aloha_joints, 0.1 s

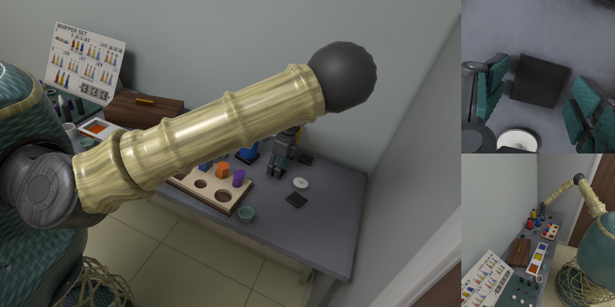R joints 133 45 15 102 -62 -47 -59, 720 -447 27, 2 0 -100, 100 -7 2, 72. Torso joints 636. Base. Camera -137 -627 765, 71 32 -63, 48 -87 10
[2.323, 0.777, 0.265, 1.778, -1.086, -0.825, -1.037, 0.64, 0.636, 0.000, 0.000, 0.000]

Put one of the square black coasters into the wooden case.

[2.313, 0.775, 0.264, 1.776, -1.089, -0.813, -1.035, 0.64, 0.636, 0.000, 0.000, 0.000]
